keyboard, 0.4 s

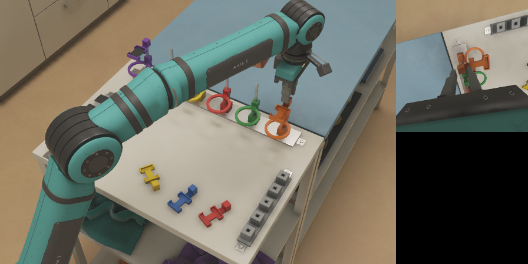R 224 930 966, 0 100 0, -52 0 -85, 25. Camera 1089, -1 74 67, 100 1 0

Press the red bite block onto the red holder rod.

> a36 r9 s53 e5
